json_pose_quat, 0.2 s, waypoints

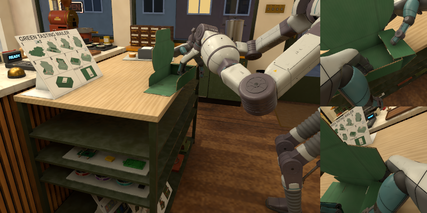R 777 -79 933, -16 82 -55, 98 6 -20, 84, tips 23 5 153, 29 110 155, 6 110 154. L 651 42 902, -23 -22 -95, -97 11 21, 62, tips 21 -17 153, 30 -99 154, 6 -100 154. Base. Camera 469 1294 1240, 26 -88 -39, -96 -29 1
{"right": {"position": [0.777, -0.079, 0.933], "rotation": [0.401, -0.636, -0.607, -0.258], "gripper": 0.084, "thumb": [0.023, 0.005, 0.153], "index": [0.029, 0.110, 0.155], "middle": [0.006, 0.110, 0.154]}, "left": {"position": [0.651, 0.042, 0.902], "rotation": [0.165, 0.668, -0.726, 0.003], "gripper": 0.062, "thumb": [0.021, -0.017, 0.153], "index": [0.030, -0.099, 0.154], "middle": [0.006, -0.100, 0.154]}, "base": [0.000, 0.000, 0.000]}

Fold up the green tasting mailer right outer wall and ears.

{"right": {"position": [0.777, -0.075, 0.923], "rotation": [0.399, -0.612, -0.637, -0.245], "gripper": 0.069, "thumb": [0.007, 0.013, 0.152], "middle": [0.006, 0.109, 0.154]}, "left": {"position": [0.642, 0.036, 0.901], "rotation": [0.165, 0.696, -0.698, 0.008], "index": [0.030, -0.099, 0.155], "middle": [0.006, -0.099, 0.154]}}
